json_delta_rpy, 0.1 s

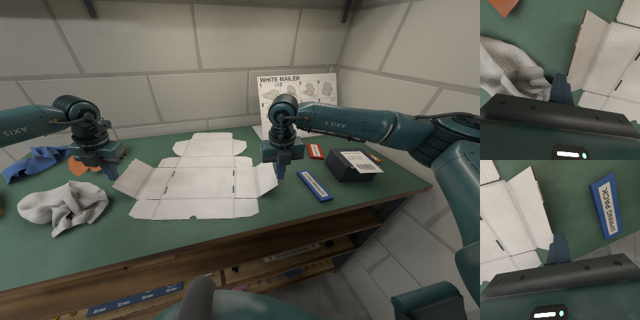R 451 -215 905, 1 -12 -99, -19 -97 12, 0. L 549 294 906, 6 10 -99, -19 -98 -11, 0. Base. Camera 113 -18 1245, 78 -16 -61, -20 -98 0

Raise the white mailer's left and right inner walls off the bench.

{"right": {"position": {"x": 0.9, "y": 5.1, "z": 3.2}, "rotation": {"roll": 0.7, "pitch": -0.2, "yaw": 0.4}}, "left": {"position": {"x": -0.8, "y": -4.8, "z": 2.8}, "rotation": {"roll": -0.2, "pitch": 0.0, "yaw": -0.1}}}
